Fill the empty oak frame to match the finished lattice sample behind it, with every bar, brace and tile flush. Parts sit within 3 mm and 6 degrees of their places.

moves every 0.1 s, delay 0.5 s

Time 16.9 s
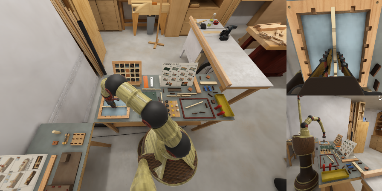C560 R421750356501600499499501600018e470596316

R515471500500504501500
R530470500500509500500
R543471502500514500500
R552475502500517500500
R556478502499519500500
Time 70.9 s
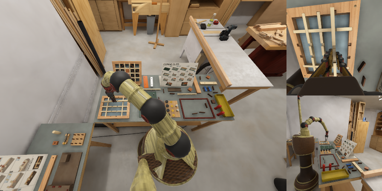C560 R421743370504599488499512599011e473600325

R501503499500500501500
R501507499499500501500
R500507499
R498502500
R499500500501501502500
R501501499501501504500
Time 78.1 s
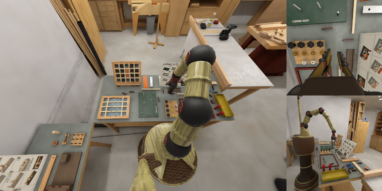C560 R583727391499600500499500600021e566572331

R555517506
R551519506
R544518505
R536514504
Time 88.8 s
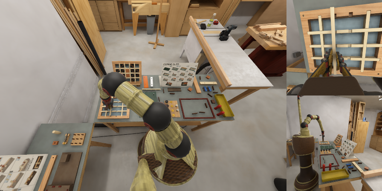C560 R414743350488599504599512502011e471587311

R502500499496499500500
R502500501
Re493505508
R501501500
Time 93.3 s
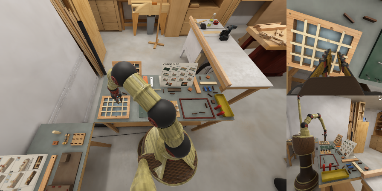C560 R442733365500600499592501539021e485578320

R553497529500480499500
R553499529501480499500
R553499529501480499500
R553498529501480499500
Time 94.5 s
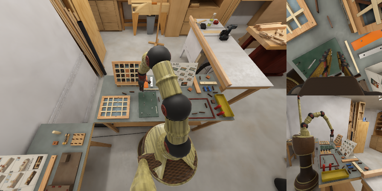C560 R503728401500600499534501594021e521575338

R523511512501491499500
R516508508501494500500
R508505503
R503504501
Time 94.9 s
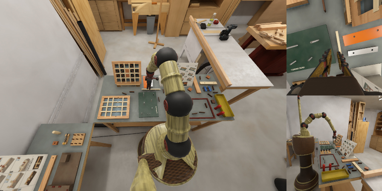C560 R521735410499600499511501599021e530584345

hold
hold
hold
hold
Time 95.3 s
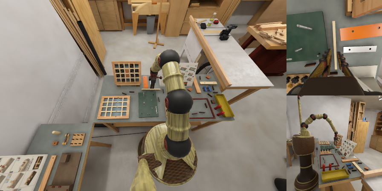C560 R528740414499600500501500600021e534588348

hold
hold
R500499498
hold
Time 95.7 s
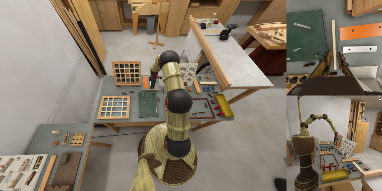C560 R528741415500600500501500600021e535589348

Re497504507
R500498499
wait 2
R507506499500499500500
R513514500
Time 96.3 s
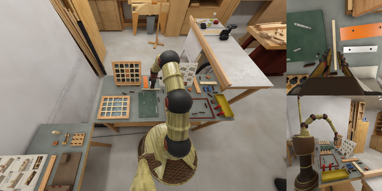C560 R528741414500600500501500600021e534588349

R515520500
R511518501
R506516500
R502514498
R500511498
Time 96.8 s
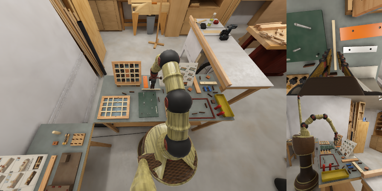C560 R530742415500600500500500600021e536591350

R500507499
R500502500
hold
hold
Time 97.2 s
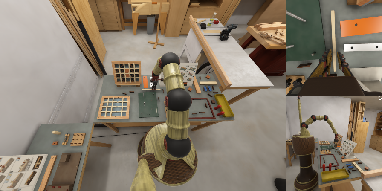C560 R533751415500600500500500600021e537596352

hold
hold
R500498500500500500479
hold
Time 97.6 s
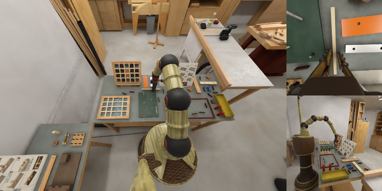C560 R533753415500600500500500600021e537598353

hold
hold
hold
hold
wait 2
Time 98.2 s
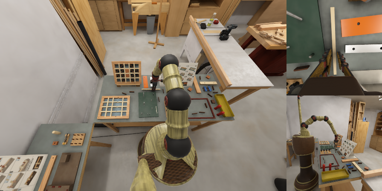C560 R533753415500600500500500600021e537598353

R500497499
R500490499
R500480498
R498467497500501500500
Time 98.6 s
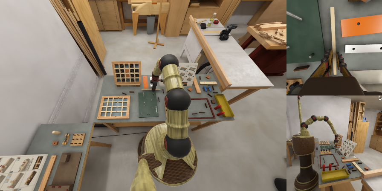C560 R533753415500600500500500600012e537598353

R494459494500503500500
R482458487499508500500
R469463479498513500500
R459469474498516501500
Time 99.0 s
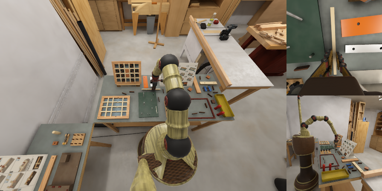C560 R533752415500600500500500600011e537595352

R456474473498518501500
R456477471498519501500
R456481470498519502500
R455487470498519502500
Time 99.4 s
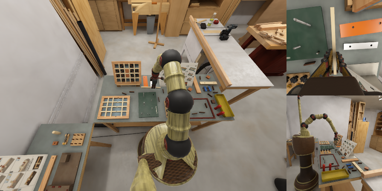C560 R528737412500600500508500600011e533583345

R455493470498519502500
R454497470498519502500
R455499470498519502500
R455499470499520503500
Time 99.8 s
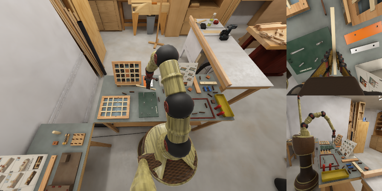C560 R511727401499600499532501595011e524573337

R455498470499520503500
R455498469499519503500
R455498470499519502500
R455499470499519502500
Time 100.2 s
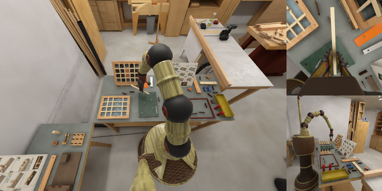C560 R493724390497600497556504583011e514570332

R455499470499520503500
R455502470499519503500
R456506470500519503500
R456513471500519503500
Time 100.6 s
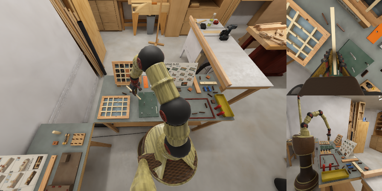C560 R472724377494600498578506562011e505568325

R458520472500518503500
R459524473500517502500
R462525475500516502500
R467521478500514503500
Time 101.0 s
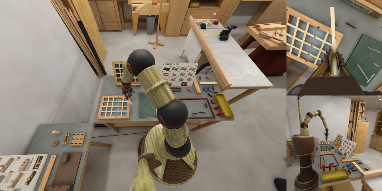C560 R456725367492600499590508542011e495569319

R474517482500512503500
R481512487500509502500
R487508490500506501500
R494505495
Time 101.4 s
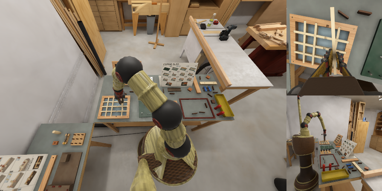C560 R439733357490600502598509518011e483575315

R498504498
hold
hold
hold
